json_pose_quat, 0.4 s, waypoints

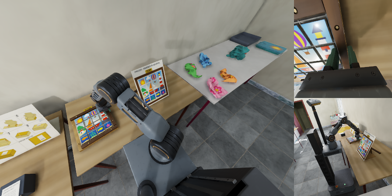R 521 223 46, 1 -1 -100, 12 -99 1, 27. Base. Camera 5 131 753, 53 -29 -80, -48 -88 0
{"arm": {"position": [0.521, 0.223, 0.046], "rotation": [0.003, 0.998, 0.059, 0.004], "gripper": 0.027}, "base": [0.000, 0.000, 0.000]}

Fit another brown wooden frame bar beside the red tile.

{"arm": {"position": [0.508, 0.221, 0.058], "rotation": [0.003, 0.998, 0.058, 0.002]}, "base": [0.000, 0.000, 0.001]}
